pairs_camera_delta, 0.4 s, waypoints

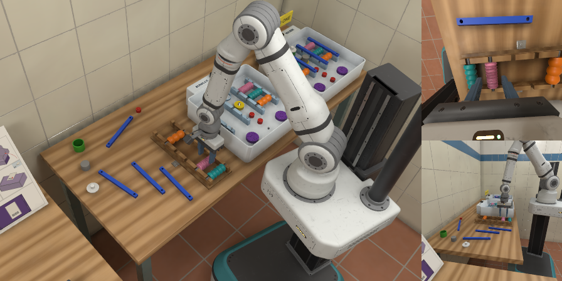R -16 54 1532, -7 66 75, -70 -56 44, 44. Base. Camera 1255, 7 -66 -75

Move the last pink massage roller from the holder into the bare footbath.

position x=-3 y=+25 z=+28 rotation rx=-0.1 ry=+0.3 rz=+0.3 | base forward=+0 left=+0 turn_left=+0.0
